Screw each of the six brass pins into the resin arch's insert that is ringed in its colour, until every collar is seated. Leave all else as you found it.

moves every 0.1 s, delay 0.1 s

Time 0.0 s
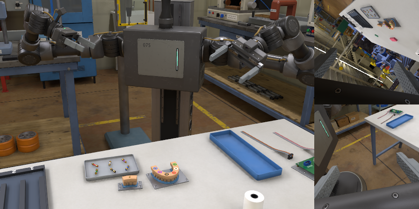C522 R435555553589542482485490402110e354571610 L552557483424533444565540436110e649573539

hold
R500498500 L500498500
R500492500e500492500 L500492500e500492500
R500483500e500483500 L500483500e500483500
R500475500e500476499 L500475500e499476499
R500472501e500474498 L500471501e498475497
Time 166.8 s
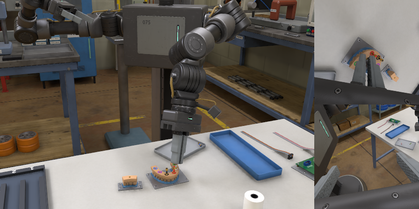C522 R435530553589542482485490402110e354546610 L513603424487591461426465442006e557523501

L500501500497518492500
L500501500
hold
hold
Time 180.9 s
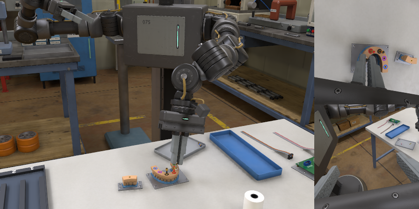C522 R435530553589542482484490402110e354546610 L513604424487591462402482491005e557550499

L501499500492557476506
L501500500492556476500
L501500500492556476500
L501500500492556476500
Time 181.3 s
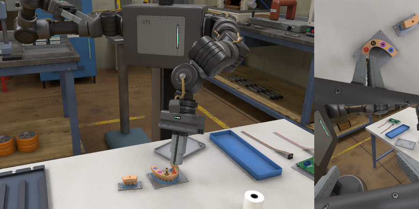C522 R435530553589542482484490402110e354546610 L512604424486591461429518568005e558546499

L501500500492557476500
L501500500491557476500
L501500500491556476500
L501500499491556476500
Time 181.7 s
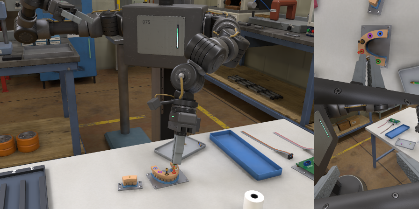C522 R435530553589542482484490402110e354546610 L512603424486591462504539592006e558543499

L501500499491556475500
L501500499491556476500
Re500500501 L501500499492557476500e501488500
L501501499492557476500
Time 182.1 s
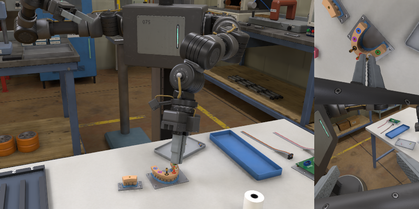C522 R435530553589542482485490402110e354546610 L513603424487591461575535556005e558540499

L501501499491557476500
L500501499491556476500
L500501499492556476500
L501501500492556476500
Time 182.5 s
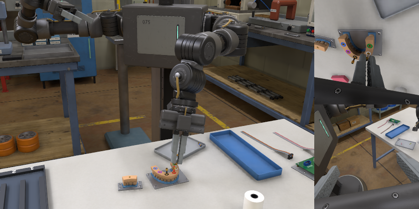C522 R435530553589542482485490402110e354546611 L513603424487591461598507484005e558536499

L501501500492557476500
L501501500492557476500
L501501499492556476500
L501501499491556476500
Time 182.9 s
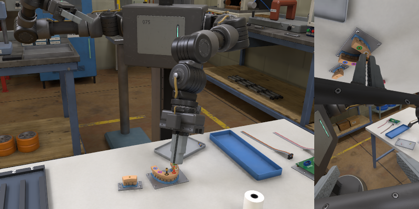C522 R435530553589542482485490402110e354546611 L513603424486591462565479427005e558533499

L501501499491557476500
L500501499491557475500
L500501499492556475500
L500501499492556476500
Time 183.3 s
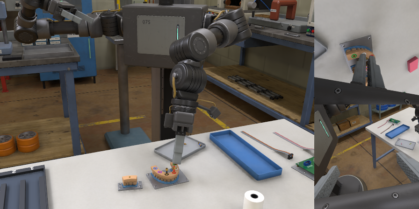C522 R435530553589542481484490402110e354546611 L513603424487591461479459411006e557527500

L500501500492556476500
L500501500492553478510
L500501500495537485507
L500501500498518492500
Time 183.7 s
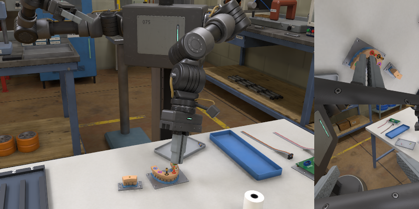C522 R435530553589542482485490402110e354546611 L513603424487591461421467449005e557523501

hold
L500500499
hold
hold
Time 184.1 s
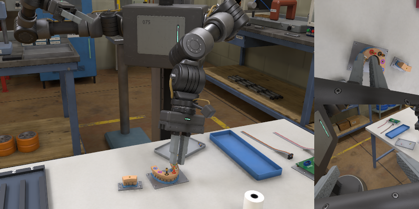C522 R435530553589542482485490402110e354546610 L513604424487591462411472463012e556522501

hold
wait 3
L500500500503479509500
L500500500506458518500
L500500500507446523500
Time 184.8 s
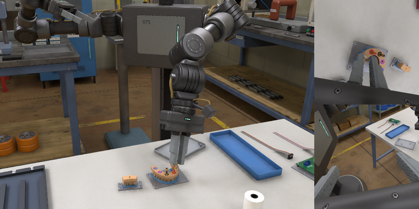C522 R435530553589542482484490402110e354546611 L513604424487591461416469456012e556522501

L500499500508444524500
L500500501508444524500
L501500500508443524500
L501501500508444523500
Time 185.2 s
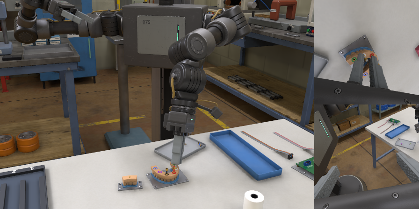C522 R435530553589542482484490402110e354546611 L513604424487591461489460409012e558529500

L500500500508444523500
L500500500508444524500
L500499500507444524500
L500500500508445524500
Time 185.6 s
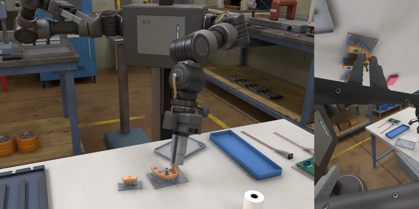C522 R435530553589542482484490402110e354546611 L513604424487591462557475422012e558532499

L500500500508444524500
L500500500508444523500
L500500500508444523500
L500500500508444524500
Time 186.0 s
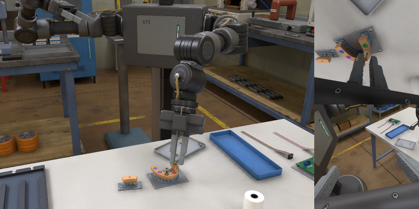C522 R435530553589542482485490402110e354546611 L513604424487591461599511491012e558537499

L500500500508444524500
L500500500508444524500
L500500501508445523500
L500500501508444523500
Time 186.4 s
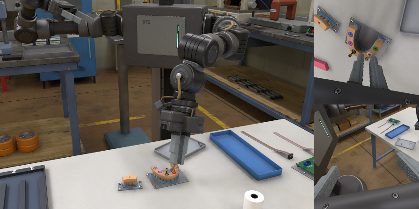C522 R435530553589542482485490402110e354546611 L513604424487591461577534554012e558540499

L500500500508444524500
L500500500508444524500
L501500500508444524500
L500500500508445523500
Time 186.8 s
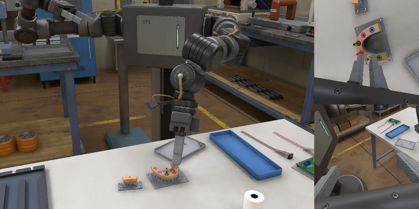C522 R435530553589542482484490402110e354546611 L513604424487591461507540591012e558543499

L500500500508445523500
L499500500508444524500
L500500501508444524500
L500500500508444524500
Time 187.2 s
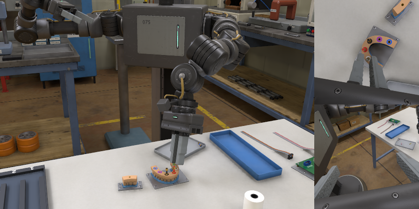C522 R435530553589542482484490402110e354546611 L513604424487591461433520571012e558546499

L500500500508444524500
L500501500508444524500
L500500500507448522497
L500500500505466514497
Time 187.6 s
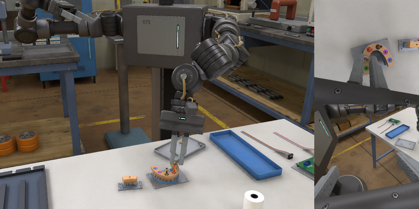C522 R435530553589542482484490402110e354546611 L513604424487591461401488506012e558550499

L500500500502486506497
L500499500500498501497
hold
hold
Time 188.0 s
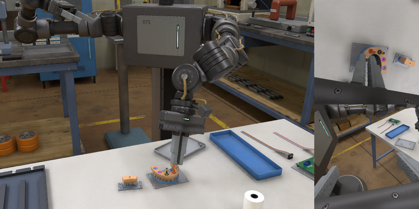C522 R435530553589542482485490402110e354546611 L513604424487591461406476475006e558551500

hold
hold
L500500500497521491500
L500500500494542482500
L500500500492554477500
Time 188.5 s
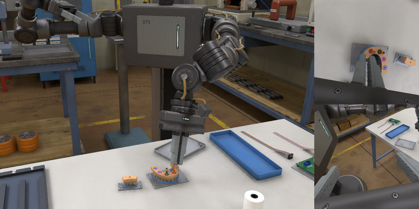C522 R435530553589542482485490402110e354546611 L513604424487591461402483492005e557550499

L501500500492555477500
L501500500492556477506
L501500500492555476500e500487500
L501500500492555476500
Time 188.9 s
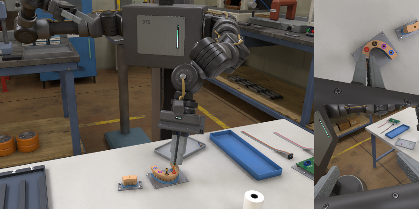C522 R435530553589542482484490402110e354545611 L513604424486591461422514561005e558547499

L501500500492555475500
L501500500492555476500
L501500500492555476500
L501500500492556476500
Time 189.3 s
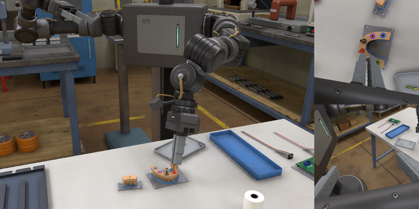C522 R435530553589542482484490402110e354545611 L513604424487591462491537592006e558543499

L501500500492556476500
L501500499492555477500
L501500499492556477500
L500500500491556476500
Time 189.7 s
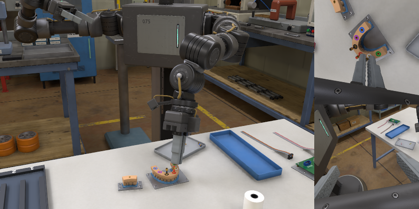C522 R435530553589542482485490402110e354545611 L513604424487591462565537566006e558540499

L500501500491556476500
L500501500492555476500
L501501500493555477500
L501501500492556477500
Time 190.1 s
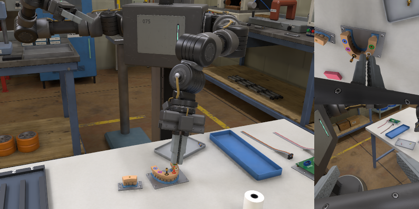C522 R435530553589542482485490402110e354545611 L513604424487591461598517507005e558538499

L501501500492556477500
L501500500492555476500
L501500499492555476500
L501500499492556476500
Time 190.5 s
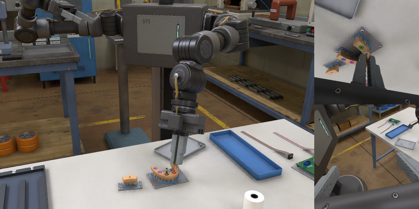C522 R435530553589542482484490402110e354545611 L513604424487591461570481431005e558533499

L500500500492556476500
L500500499492555476500
L500501499492555477500
L500501499492556477500
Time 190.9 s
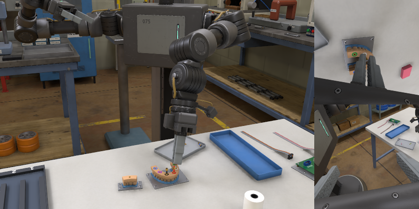C522 R435530553589542482485490402110e354545611 L513604424487591462497461408006e557528500

L500501500492556477500
L500501500492555477500
L500502500492552478510
L500502500495536485507
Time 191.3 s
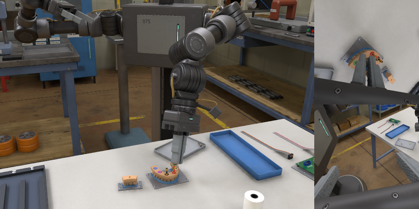C522 R435530553589542482485490402110e354545611 L513603424487591461426465442005e557523501

L500502500498517492500
L500500499499505498500
L500499500
hold
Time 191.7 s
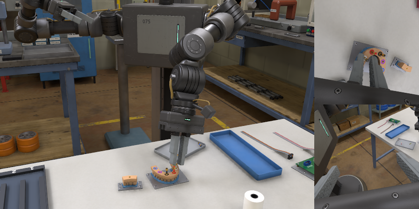C522 R435530553589542482485490402110e354545611 L513604424487591461411472463012e556522501

hold
hold
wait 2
L500489500
L500479500501496501500
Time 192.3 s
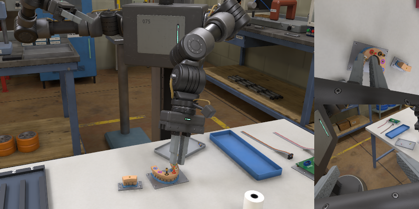C522 R435530553589542482485490402110e354545611 L513604424487591461412471463012e556522501

L499480500503479509500
L499489500506459517500
L500497500508447523500
L501499500508443524500
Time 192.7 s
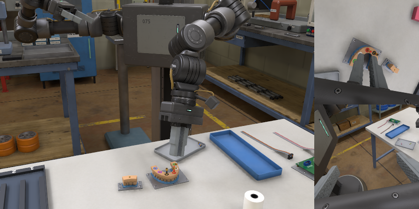C522 R435530554589542482485489402110e354545611 L513598424487591461428464441012e557520502

L501499500508443524500
L500497500508443524500
L500497500508443524500
L500498500508442524500
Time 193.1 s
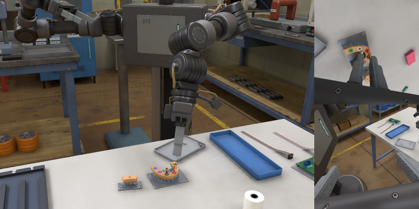C522 R435530553589542482485490402110e354545611 L513597424487591461501461408012e558524500

L500499500508443524500
L500498500508444524500
L500497500508443524500
L500497500508442524500
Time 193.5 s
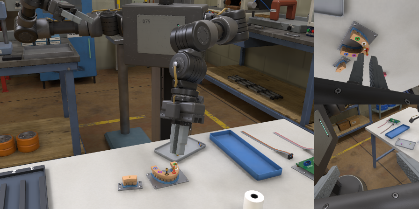C522 R435530553589542482485490402110e354545611 L513596424487591461581487442012e557529500

L500498501508443524500
L500498500508444524500
L501498500508443524500
L500498502507446522500
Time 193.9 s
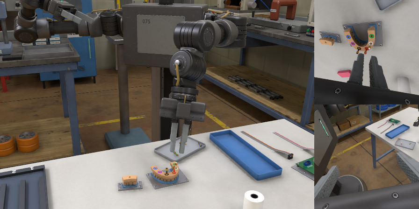C522 R435530553589542482485490402110e354545611 L513595424487591462597520515012e557533499

L499500511504458510500
L497501523502474496500
L495502534500484487500e478490504
L495503541499486484500e475478507
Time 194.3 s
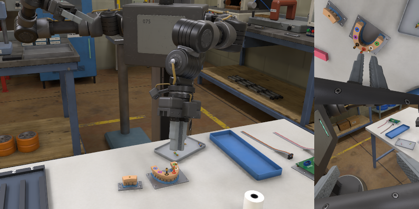C522 R435530553589542482485490402110e354545611 L512595430498592461575527561012e553533500

L497506547499486484500e473467511
L499507552500486484500e465465515
L501509554500486484500e459469519
L501510553499485483500e451477524
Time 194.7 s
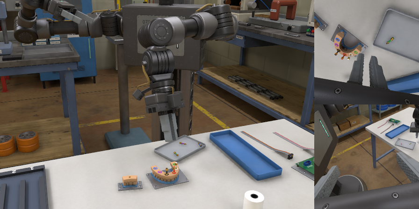C522 R435530553589542482485490402110e354546610 L510598448523589462567514573012e541521505

L504511550498485483500e448485526
L506512545498486483500e448495527
L510514534498486484500e450507526
L511514523497487485500e454517524
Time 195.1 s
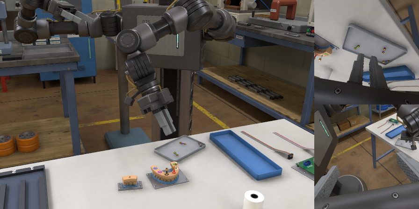C522 R435530553589542482485490402110e354546610 L512602466548580465554504584012e522518515

L508510512498491489500e469517517
Le485508509
hold
L501500500
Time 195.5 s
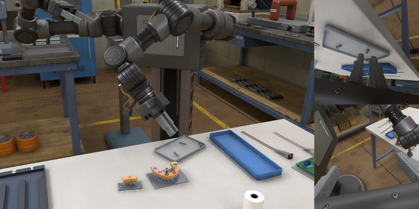C522 R435530553589542482485490402110e354545611 L514605470561573469545500589012e514522519

hold
L504502498
L510504496
L516507494
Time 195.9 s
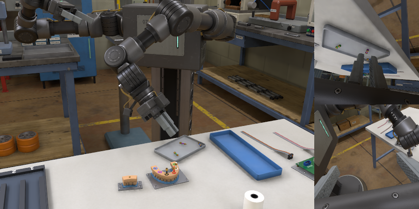C522 R435530553589542482484490402110e354545611 L515606470561573469545500589012e516522518

L517509493
L513510494
L507510497
L502508499
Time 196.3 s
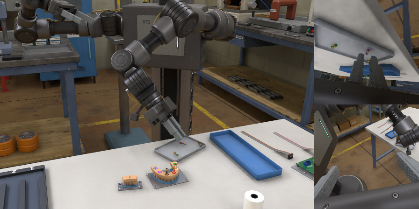C522 R435530553589542482484490402110e354545611 L521609467561573469545500589012e519524516

L500506500
L500504501
hold
hold
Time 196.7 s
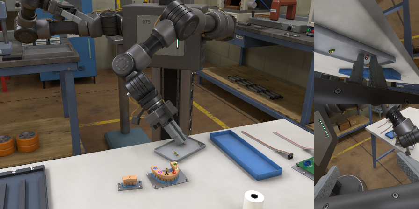C522 R435530553589542482484490402110e354545611 L521611467561573469545500589012e519525515

hold
L500501500500500500496
hold
L500501500501500500496
L500501500501500501497
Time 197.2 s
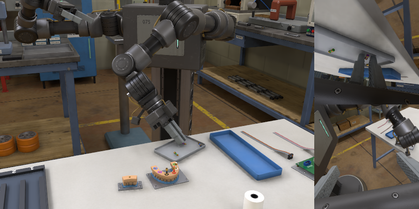C522 R435530553589542482485490402110e354545611 L521611467561573469545500589007e519525515

L500501500500500501497
hold
hold
hold
L500501500500500500504
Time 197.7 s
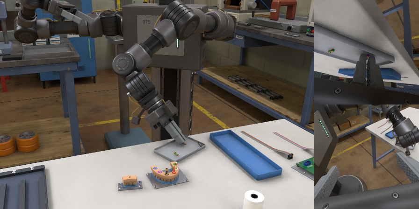C522 R435530553589542482484490402110e354545611 L521611467561573469545500589005e519525515

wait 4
L500495500
L500489500
L501479500
L501473500
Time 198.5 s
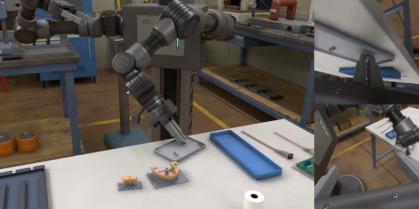C522 R435530553589542482484490402110e354545611 L521610467561573469545500589005e519523515

L500476498495496504500
L499485496490492508500
L498492493486489511500
L496493490486489512500
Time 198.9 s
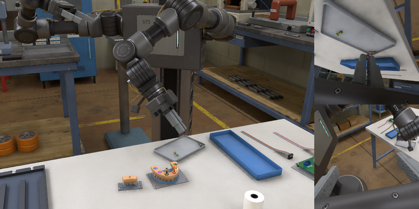C522 R435530553589542482485490402110e354545611 L520601467559574467541508591005e523516515

L495494487486489512500
L494495486487489513500e509493497
L494496485487489513500
L494495485487489513500
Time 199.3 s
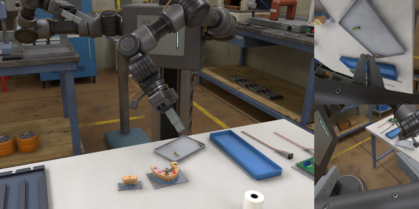C522 R435530553589542482484490402110e354545611 L518599461551577461521533592005e528513513

L494496484487489513500
L495496484488489514500
L494497484488489514500
L494497485489488514500
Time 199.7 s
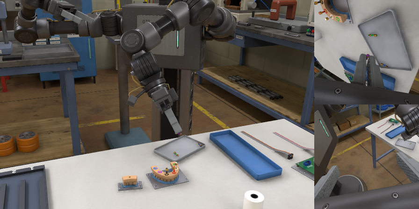C522 R435530553589542482484490402110e354545611 L516597456544578456503548588005e531513512

L494498485489488514500
L494498485489488515500
L494498484489489515500
L494498484490489515500
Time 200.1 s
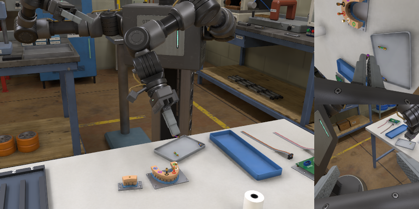C522 R435530553589542482484490402110e354545611 L513596449536579450476559577005e536513509

L494499484491489515500
L494499484491488516500
L494498484491488516500
L494498485492489516500
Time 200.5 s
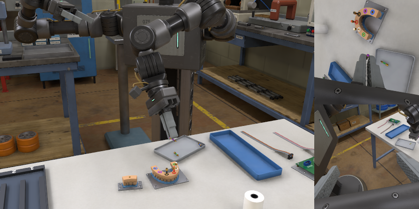C522 R435530553589542482484490402110e354545611 L511596444529579446455561565005e539515508

L494499485492489516500
L494499485492489517500
L494500484493489517500
L494499484493489517500e509504496
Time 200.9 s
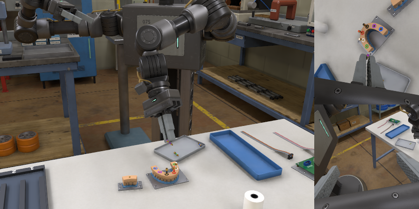C522 R435530553589542482484490402110e354545611 L509595437519578441431554548005e544517505

L495500484494489517500
L494499485494489517500
L494500484494489517500e514515493
L494501484494489517500
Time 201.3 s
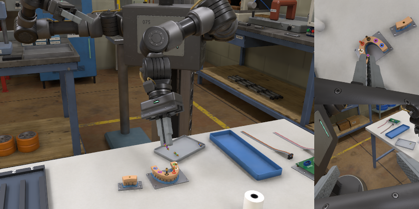C522 R435530553589542482484490402110e354546611 L507595432512577437416541535005e547519504

L494502484494489518500
L494501485495489518500
L494502486495489518500
L495503487495489518500
